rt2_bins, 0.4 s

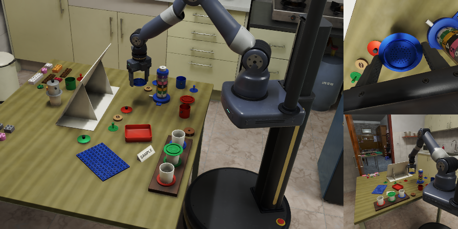R 530 -229 906, 0 0 -100, -87 -50 0, 75. Base. Camera 669 1357 1813, -16 -81 -57, -99 15 5

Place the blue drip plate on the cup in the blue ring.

0 132 202 135 128 128 128 87 128 128 128
